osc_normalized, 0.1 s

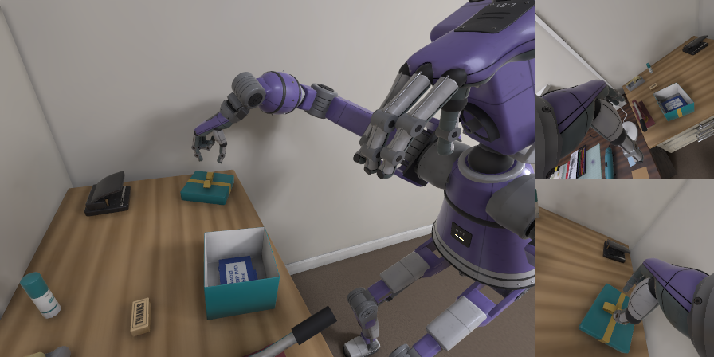R 633 -400 139, 1 0 -100, 91 -42 0, 26, tips 15 18 124, 15 73 125, 6 44 74, -10 40 66. L 492 80 368, 0 0 -100, -100 0 0, 96, tips 15 12 123, 21 -106 124, 4 -106 125, -13 -107 122. Camera 730 244 465, -35 -78 -52, -93 36 8

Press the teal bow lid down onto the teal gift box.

[-0.001, -0.056, -0.069, 0.002, 0.003, -0.010, 0.56, 0.000, 0.007, 0.000, -0.002, -0.007, 0.000, 0.000, 0.000, 0.000, 0.000, 0.000, 0.000, 0.000, 0.000, 0.000, 0.000, 0.000, 0.000, -1.00, 0.000, 0.000, 0.000, 0.000, 0.000, 0.000, 0.000, 0.000, 0.000, 0.000, 0.000, 0.000]
